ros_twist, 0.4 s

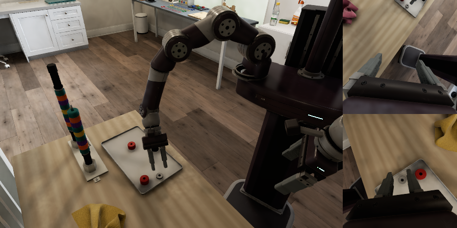R 435 -340 72, 38 53 -76, 80 -60 -1, 37. L 421 60 327, -5 -40 -92, -98 -16 12, 94. Base. Camera 873 60 763, -63 -49 -60, -61 79 0

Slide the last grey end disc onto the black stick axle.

right_twist: {linear: {x: 0.001, y: -0.001, z: -0.008}, angular: {x: 0.00, y: 0.00, z: 0.00}}
right_gripper: {position: 0.037}
left_twist: {linear: {x: 0.000, y: 0.000, z: 0.000}, angular: {x: 0.00, y: 0.00, z: 0.00}}
left_gripper: {position: 0.094}
cmd_vel: {linear: {x: 0.000, y: 0.000}, angular: {z: 0.000}}
